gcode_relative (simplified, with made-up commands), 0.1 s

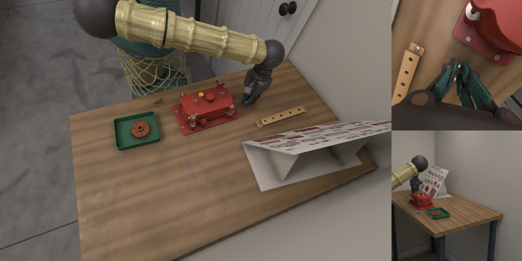R 800 -132 44, 1 1 -100, -97 25 -1, 12. Base. Camera 941 -649 672, -29 36 -88, 74 67 4

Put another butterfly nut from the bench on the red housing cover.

G91 G1 X-1.2 Y-6.8 Z20.1 A0.2 B0.0 C0.8 S0.0
